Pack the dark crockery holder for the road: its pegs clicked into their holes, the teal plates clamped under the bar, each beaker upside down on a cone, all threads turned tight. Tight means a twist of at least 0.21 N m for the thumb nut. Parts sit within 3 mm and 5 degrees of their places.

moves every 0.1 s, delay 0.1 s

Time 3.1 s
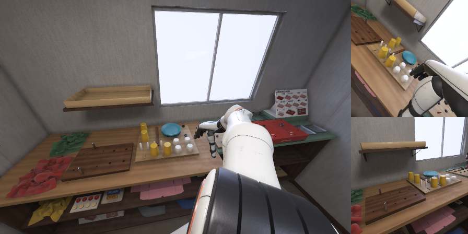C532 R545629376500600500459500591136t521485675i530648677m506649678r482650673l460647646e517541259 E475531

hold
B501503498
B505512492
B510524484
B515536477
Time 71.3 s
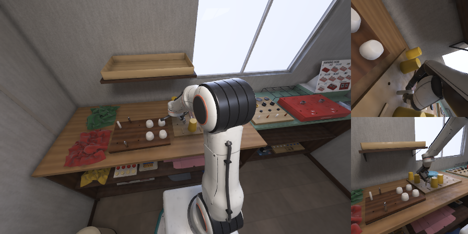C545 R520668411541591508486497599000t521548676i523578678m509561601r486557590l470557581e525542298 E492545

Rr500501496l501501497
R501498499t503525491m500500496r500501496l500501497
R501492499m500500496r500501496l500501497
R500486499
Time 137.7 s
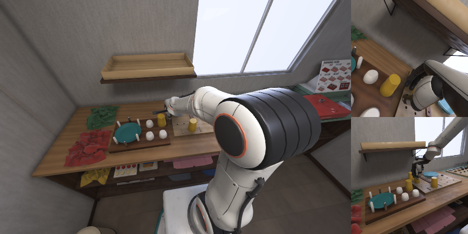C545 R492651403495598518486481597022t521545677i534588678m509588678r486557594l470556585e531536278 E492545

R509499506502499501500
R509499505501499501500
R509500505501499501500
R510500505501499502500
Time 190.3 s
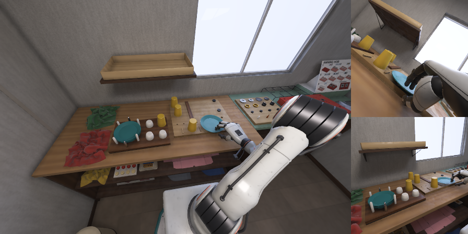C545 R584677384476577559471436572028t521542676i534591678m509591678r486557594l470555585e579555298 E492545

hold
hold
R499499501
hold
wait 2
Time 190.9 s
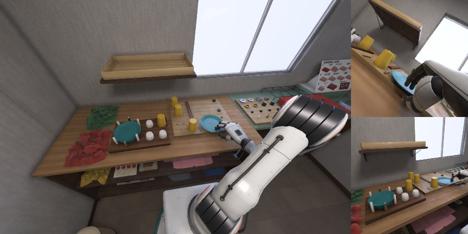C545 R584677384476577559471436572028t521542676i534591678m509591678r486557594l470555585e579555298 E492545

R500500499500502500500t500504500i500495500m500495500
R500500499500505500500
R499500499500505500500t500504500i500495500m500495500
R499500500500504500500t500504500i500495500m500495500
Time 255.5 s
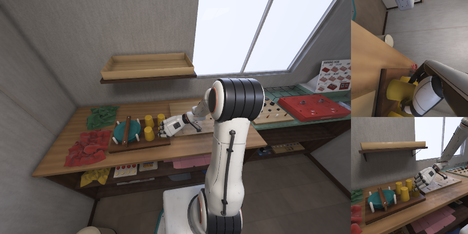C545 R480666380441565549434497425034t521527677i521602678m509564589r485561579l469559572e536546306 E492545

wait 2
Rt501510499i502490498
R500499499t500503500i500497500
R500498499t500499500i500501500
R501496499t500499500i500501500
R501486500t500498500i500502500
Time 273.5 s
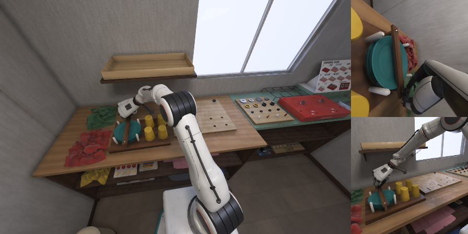C545 R411661413463578550422503438015t521538677i522585678m509564589r485561579l469559572e503565322 E492545

hold
hold
Rt501514497
hold
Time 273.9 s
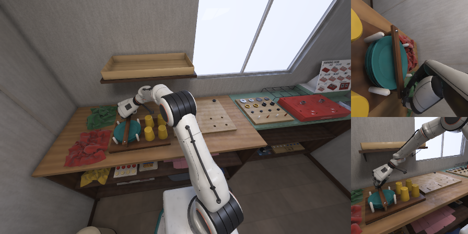C545 R411661413463578550422503438015t521539677i522585678m509564589r485561579l469559572e504565322 E492545

hold
R501494499t501511498i502489497
R500490499
R500491500t501511497
hold
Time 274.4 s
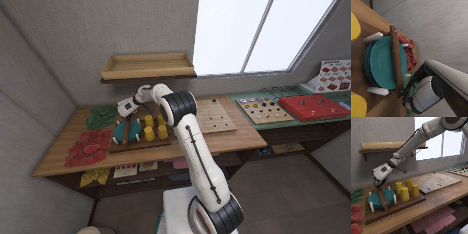C545 R411659413463578550422503438015t521538677i522586678m509564589r485561579l469559572e504564321 E492545

hold
hold
hold
R502500498501500502500
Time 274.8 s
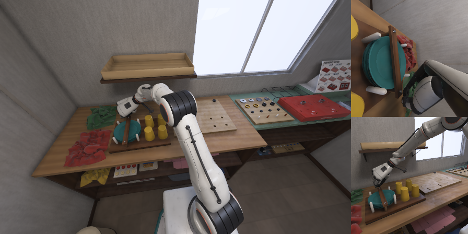C545 R411658413463578550422503438015t521539676i522586678m509564589r485561579l469559572e504564321 E492545

R503502498502500504500
R503503499502500505500
R503504500502500504500
R502503499
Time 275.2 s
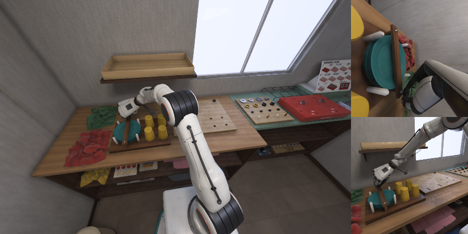C545 R411659413459575552421500438015t521539676i523586678m509564589r485561579l469559572e505563321 E492545

R502502499
R501501499
R501502499
R501502499
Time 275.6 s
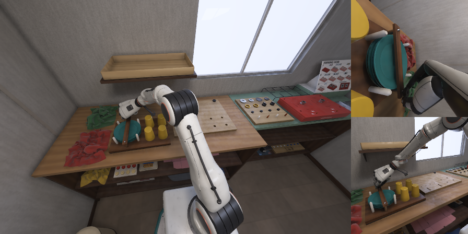C545 R411661413459574553421500438015t521539676i523586678m509564589r485561579l469559572e505564321 E492545

R501502499
R501498499t502514497i502485495
Rt502515497
hold
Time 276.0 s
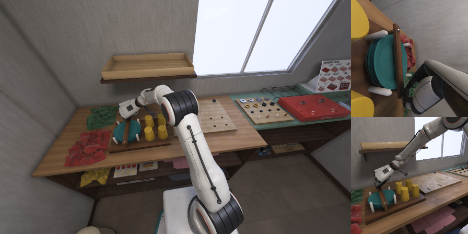C545 R411661413459574553421500438015t521539676i522585678m509564589r485561579l469559572e505564321 E492545

hold
hold
hold
R501500499500503501500t501511498i501489497
R500500499500506501500
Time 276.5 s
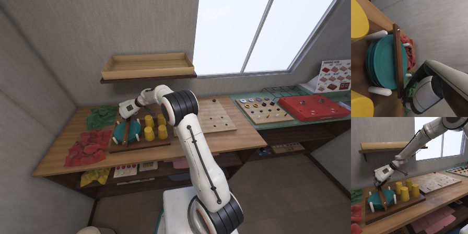C545 R411661413459574553421500438015t521539676i522585678m509564589r485561579l469559572e505564321 E492545

R500500498500507500500t501513497i502488496
R500500498500507500500t502515496i503485495
R500500498500507500500t502518495i503482494
R500500499500506500500t502520495i503480494
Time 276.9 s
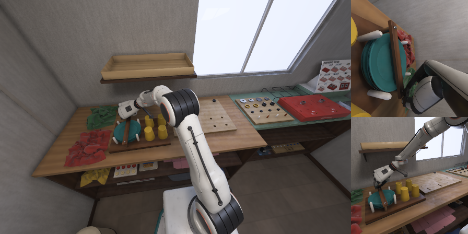C545 R411661413464574557415499447015t521539676i523585678m509564589r485561579l469559572e505561319 E492545

R500500499500506500500t503522494i503478492
R500499499500506500500t503525493i504476491
R500497499501504500500
R501495499501502500500
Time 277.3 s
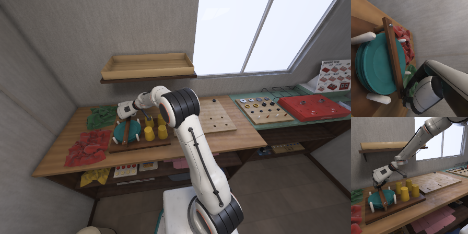C545 R411661413470574559411499455014t520539676i522585678m509564589r485561579l469559572e504559316 E492545

R501494499t503522494i504479492
Rt502514497i502486496m500501500
Rt502511498i501489497
hold
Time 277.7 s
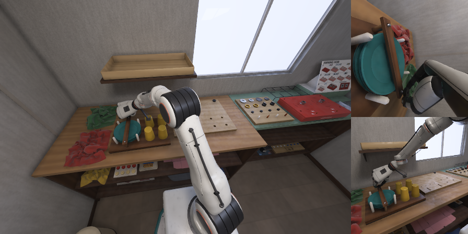C545 R411660413470574560410500456015t521539676i522585678m509564588r485561579l469559572e505558315 E492545

hold
R502497500500494500500
R503496501500488500500
R503495502500486500500t501512497i502487496
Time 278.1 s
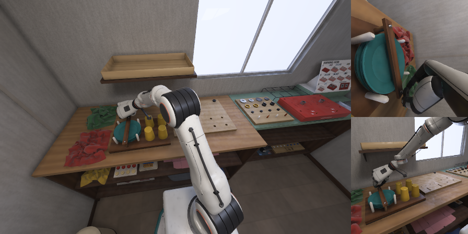C545 R411659413467574558413500451015t521539677i522586678m510564588r485561579l469559572e505559316 E492545

R503496501500487500500t501515496i502485495
R502497500500492500500t501517496i503482494
Rt502520495i504480493
Rt501518496i503482494
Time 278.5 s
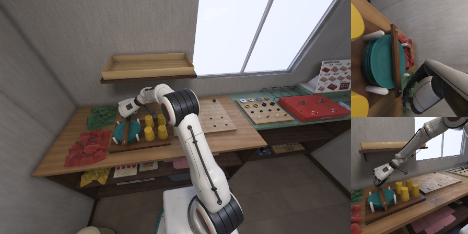C545 R411658413458574553422500438015t521539676i522585678m510564588r485561579l469559572e505563320 E492545

Rt501511498i502489497
R502499500499500500500
R501499500498500496500
R500499500497500492500i501488496
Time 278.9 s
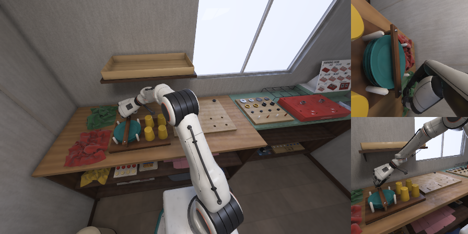C545 R411658413459575552422500438015t521539677i523586678m509564588r485561579l469559572e505563321 E492545

R498500499496500488500t501512497i501487496
R498500499496500486500t502515496i502484495
R499499500496501487500t501513497i502487496
R500499500497501490500t501515496i502485495
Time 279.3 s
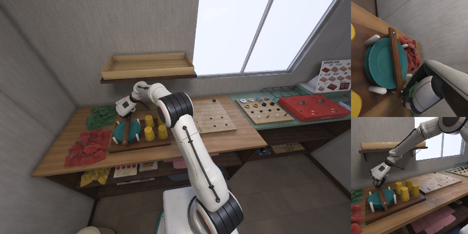C545 R411659413473584547423510437015t521539676i522585678m509564588r485561579l469559572e501567322 E492545

R500500499498500494500t501517496i502482494
R501501499t501511498i502489497
R501502499
R501502499
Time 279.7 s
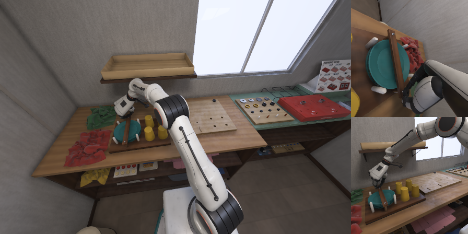C545 R411660413480587545423515437015t521538677i522585678m509564588r485561579l469559572e498570324 E492545

R501502499t501513497i502487496
R501499499t501515496i502485495
Rt501517496i502484495
hold
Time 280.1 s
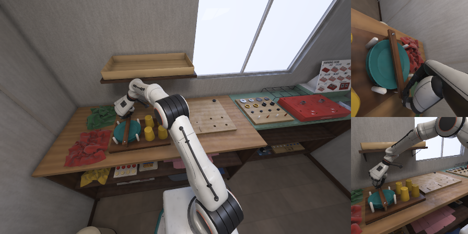C545 R411660413480587545423515437015t521539677i523585678m509564588r485561579l469559572e498570324 E492545

Rt502516496
hold
hold
R501500499500503500500t502511497i502488496
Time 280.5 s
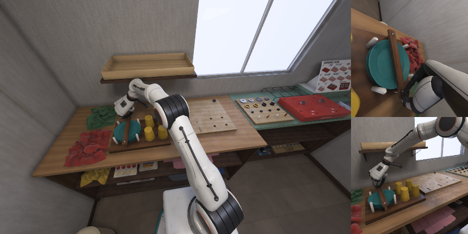C545 R411660413480587545423514437015t521539676i522585678m509564588r485561579l469559572e498570324 E492545

R501500499500506500500t501511498
R500500499500507500500t501512497
R500500499501507500500t501515496i502485495
R500500499501507500500t502518496i503483495
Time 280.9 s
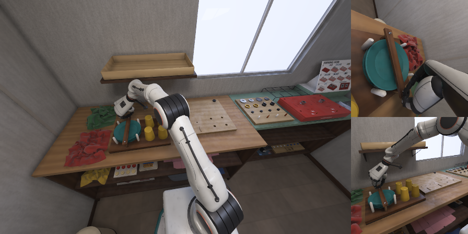C545 R411660414484587546418514444015t521538676i522585678m509564588r485561579l469559572e498569322 E492545

R500500499500507500500t502521495i503481494
R500499499500507500500t502523494i503479492
R500499499500506500500t503525493i504476491
R500497499
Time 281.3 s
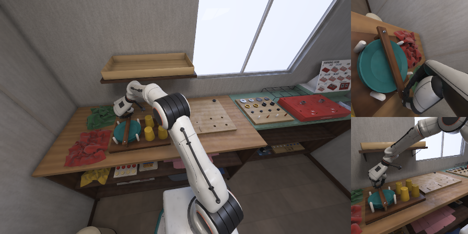C545 R410660413489587548413515453015t521539676i522585678m510564588r485561579l469559572e498566320 E492545

R501494500500501500500t503522494i504479493
Rt501514497i501486496
Rt501511498i500489497
R501499499501500500500
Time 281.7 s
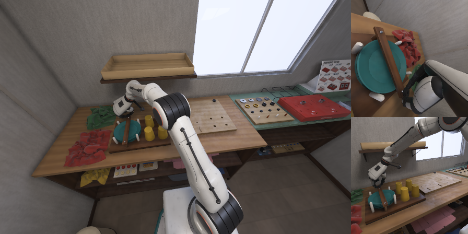C545 R411659413490587548412515455015t521539676i522585678m509564588r485561579l469559572e499566319 E492545

hold
hold
R502497499500494500500
R503496499500488500500
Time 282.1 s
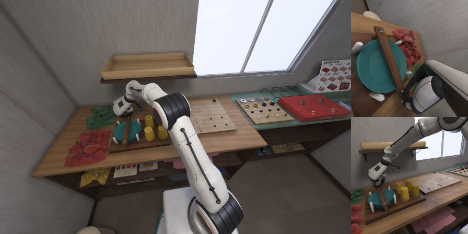C545 R410659413490587548413515454015t521539677i522586678m510564588r485561579l469559572e499565319 E492545

R503496501500486500500t502512497i502487496
R503496501499488500500t502515497i503484495
R502497500499492500500t502517496i503482494
Rt501520495i503480493
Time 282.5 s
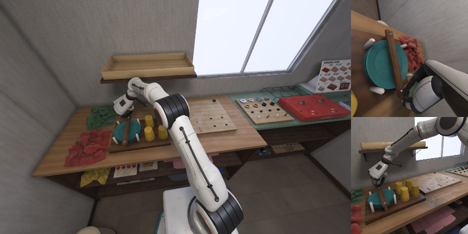C545 R411658413481587545423515438015t522539677i522585678m509564588r485561579l469559572e499569323 E492545

Rt502522494i504477492
Rt502520495i504479493
R500499500500500501500t501513497i502487496m500500499r500501499l500500499
R501500500501500505500t501511497i501489496
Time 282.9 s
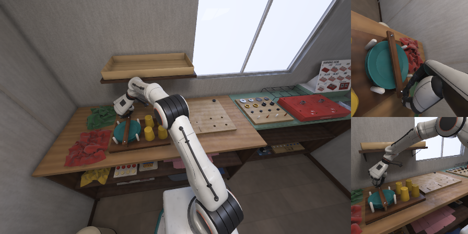C545 R410658414480587545424515437015t521539677i523585678m509564588r485561579l469559572e498570324 E492545

R504502500503501510500m499500500
R505502499504501513500t501514497i501486496m500500501l501500500
R505502498504500513500t501513497i501488496
R504503499502500510500t501511498i501489497
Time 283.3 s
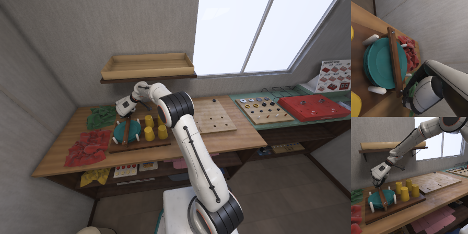C545 R411659413469582549422506438015t521539676i522586678m509564588r486562578l468559571e502566322 E492545

R503503500501500506500t501512497i502487496
R501502500t501515497i502484495r500500501l501500501
R501502499t501511498i502488497
R501501499
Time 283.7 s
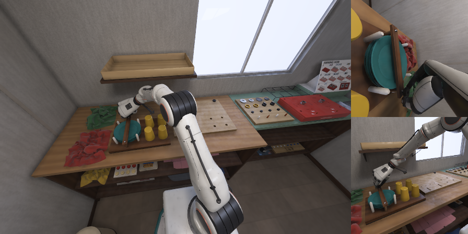C545 R411660414463578550421502438015t521539676i522585678m510564588r486561579l469560572e504565322 E492545

R501502499
R501502499i502488496
R501499499t501513497i502486496
Rt502515496i503485495
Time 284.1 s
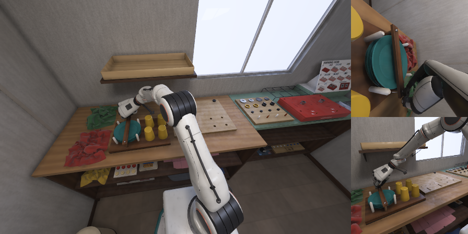C545 R411661414462578550421502438015t521538677i522585678m510564588r486561580l469560572e504565322 E492545

Ri502485495
hold
hold
hold
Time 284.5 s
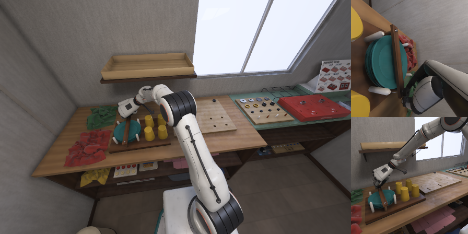C545 R411661414463578550421502438015t521539676i522585678m510564589r486561580l469560572e504565322 E492545

R501499499500503500500t501513497i502487496r500500499
R500500498500506500500t501511498i502489497
R500500498500507500500t501512497i502487496
R500500498501507500500t502515497i502485495
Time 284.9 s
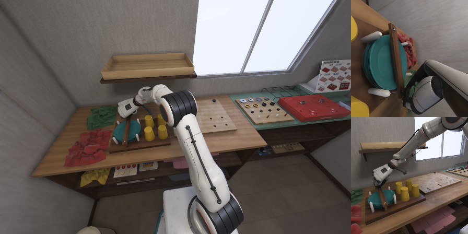C545 R411661414466578552418502443015t521538676i522585678m510564589r486561579l469559572e504564321 E492545

R500500498501507500500t503518496i503483494
R500499499500507500500t503520495i503480493
R500500499500507500500t503523494i504479492
R500499499500506500500t503526493i504476491
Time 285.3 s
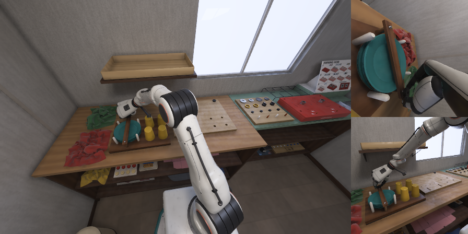C545 R411661414471578555412502452015t521538676i522585678m510564589r486561579l469559572e504561318 E492545

R501497498500504500500
R501494499
Rt503523494i504480493
Rt502515496i502487496
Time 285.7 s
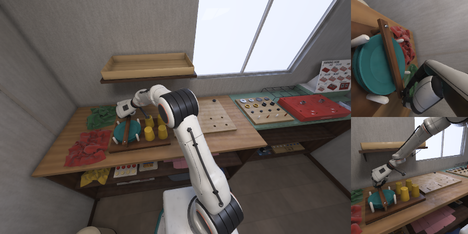C545 R411660413474578557410502456015t521538677i522584678m510564589r486561579l469559572e504560316 E492545

Rt502512497i501490497
hold
Rt501511498
hold
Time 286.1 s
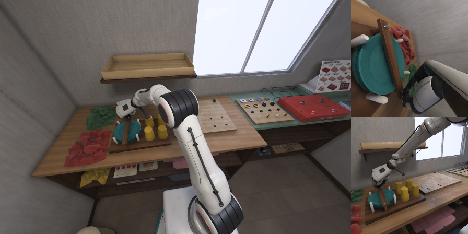C545 R411660413474578557410502456015t522538676i522585678m510564589r486561579l469559572e504560316 E492545

R502498499501499500500
R503496499501494500500
R503495499500489500500
R503495500499487500500t501513497i502488496
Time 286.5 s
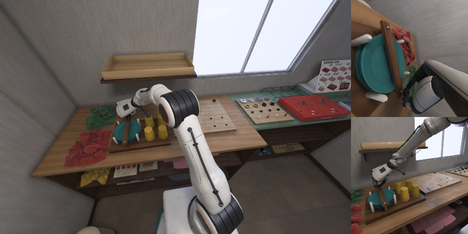C545 R411659413471578556413502451016t521538677i522585678m510564589r486561579l469559572e504560317 E492545

R503495500499487500500t501516496i502485495
R503497499500492500500t502518495i503483494
R502498499500497501500t501521495i503481494
Rt501518495i503482494
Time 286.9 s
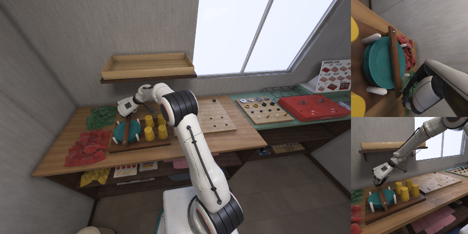C545 R411658413463578551421502439015t521539676i522585678m510564589r486561579l469559572e504563320 E492545

Rt501511498i502489497
hold
R501501499
R500503500
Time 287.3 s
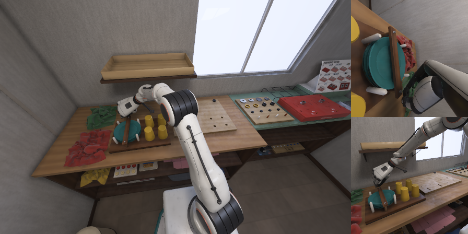C545 R411658413462578550421502438015t521538677i523585678m510565589r486561579l469559572e504563321 E492545

R500504500
R501503499500500501500
R501502499
R501501499
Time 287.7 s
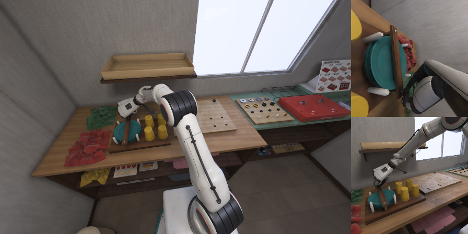C545 R411660413462578550421501438015t521538677i523585678m510565589r486561579l469559572e504564321 E492545

R501501499
R501502499
R501502499
R502502499
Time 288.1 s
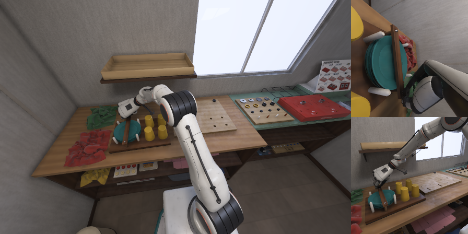C545 R411661413462578550421501438015t521538677i523585678m510565589r486561579l469559572e504565322 E492545

R501499499t502514497i502486496
R501498500
hold
hold
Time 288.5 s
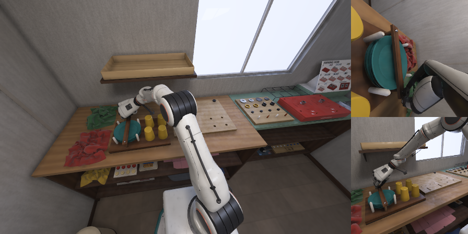C545 R411661413462578550421501438015t521539677i523585678m510565589r486561579l469559572e504565322 E492545

hold
hold
R501500499501503500500t501511497i501488496
R500500499501506500500
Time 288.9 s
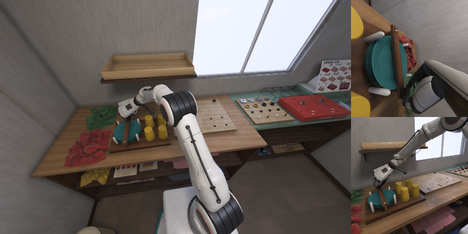C545 R411661413462578550421501439015t521539677i523586678m510565589r486561579l469559572e504565322 E492545

R500500498500507500500t501512497i502487496
R500500498500507500500t501515496i502485495
R500500499500507500500t501513497i502488496
R500500499500507500500t502515496i502485495
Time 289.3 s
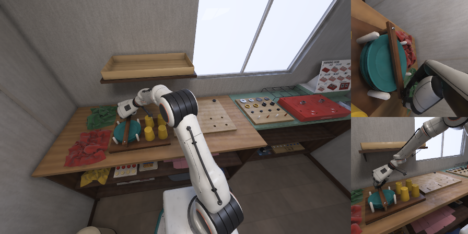C545 R411661413467577554415501447015t521538676i522585678m510565589r486561579l469559572e504562319 E492545

R500499499500507500500t503518496i503483495
R500499498500506500500t503520495i503480493
R501497499t503522494i504478492
R501494499t503525493i504476491
